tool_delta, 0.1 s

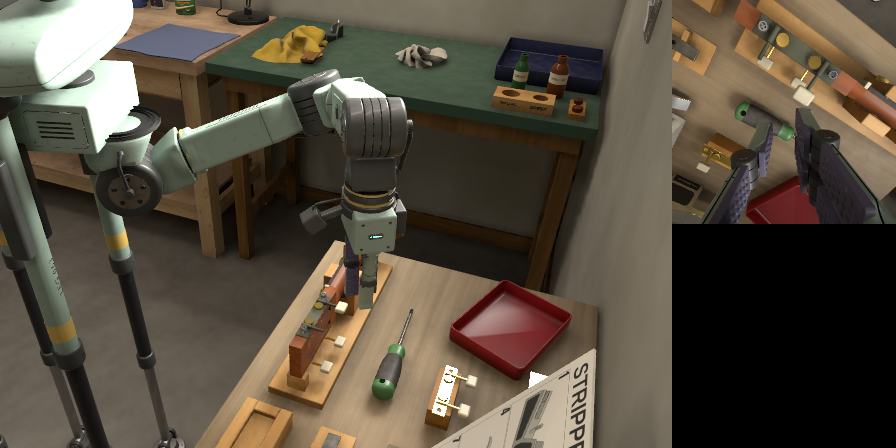R 52 539 624, 1 100 -1, -19 1 98, 19. Base. Camera 689, 1 57 82, 100 -3 0

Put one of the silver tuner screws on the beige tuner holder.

R527527501499501545500 B500500500
